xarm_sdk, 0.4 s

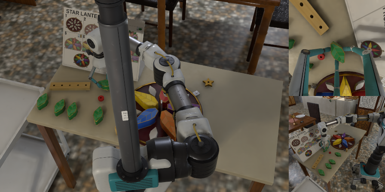R 673 107 36, 0 0 -100, 25 -97 0, 46, tips 0 -29 199, 26 15 199, -25 14 199. Base. Camera -444 -27 1304, 63 -3 -78, -9 -99 -4
arm.set_servo_cartesian([673.0, 106.7, 36.2, -180.0, 0.0, 14.5])
arm.set_gripper_position(221)
arm.move_thumb(0.0, -28.6, 199.2)
arm.move_index(25.9, 14.9, 199.2)
arm.move_middle(-25.3, 14.3, 199.1)
base.move(0.0, 0.0, 0.0)

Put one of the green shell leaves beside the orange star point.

arm.set_servo_cartesian([585.7, 48.8, 82.1, -180.1, 0.3, -13.9])
arm.set_gripper_position(149)
arm.move_thumb(0.0, -25.4, 198.7)
arm.move_index(19.2, 11.2, 198.1)
arm.move_middle(-21.2, 12.1, 198.1)
base.move(0.1, -0.1, 0.0)
